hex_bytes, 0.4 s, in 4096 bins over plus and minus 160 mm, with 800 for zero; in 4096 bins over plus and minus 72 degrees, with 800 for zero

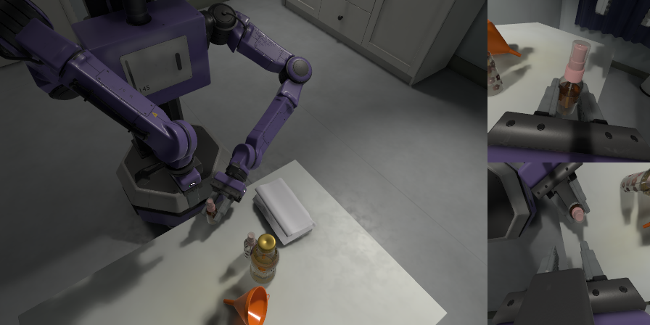R -142 681 426, 1 100 0, 59 0 -81, 40. L -92 791 427, -50 24 -83, -86 0 51, 32. Camera 845, 0 79 62, 100 0 0

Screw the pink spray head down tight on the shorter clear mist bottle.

62A6E88558008008009449CE5CD5D185B7FF7EBC45
